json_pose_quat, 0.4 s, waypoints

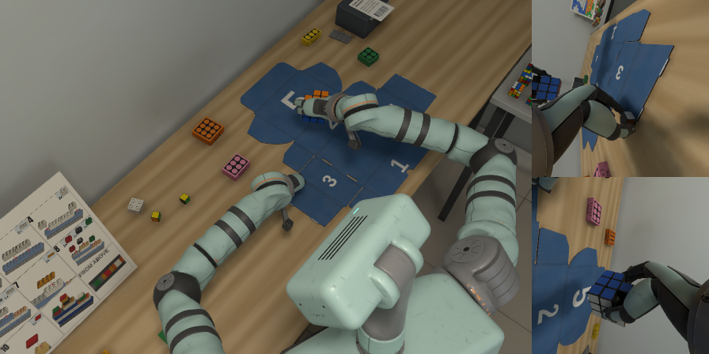R 642 -270 158, 56 -43 -71, 61 79 0, 50, tips 13 9 104, 20 72 105, 5 72 105. L 537 -130 20, 33 8 -94, -23 97 0, 11, tips 13 -22 105, 13 -55 106, 6 -37 62. Base. Camera -49 247 1185, 47 -26 -84, -49 -87 -1
{"right": {"position": [0.642, -0.270, 0.158], "rotation": [0.360, 0.301, 0.875, -0.123], "gripper": 0.050, "thumb": [0.013, 0.009, 0.104], "index": [0.020, 0.072, 0.105], "middle": [0.005, 0.072, 0.105]}, "left": {"position": [0.537, -0.130, 0.020], "rotation": [0.169, -0.112, 0.979, 0.021], "gripper": 0.011, "thumb": [0.013, -0.022, 0.105], "index": [0.013, -0.055, 0.106], "middle": [0.006, -0.037, 0.062]}, "base": [0.000, 0.000, 0.000]}

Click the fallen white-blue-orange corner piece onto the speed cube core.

{"right": {"gripper": 0.035, "thumb": [0.017, 0.051, 0.090], "index": [0.018, 0.049, 0.101], "middle": [0.005, 0.050, 0.099]}, "left": {"position": [0.536, -0.131, 0.018], "gripper": 0.000, "thumb": [0.013, -0.026, 0.104], "index": [0.013, -0.049, 0.105], "middle": [0.005, -0.036, 0.062]}}
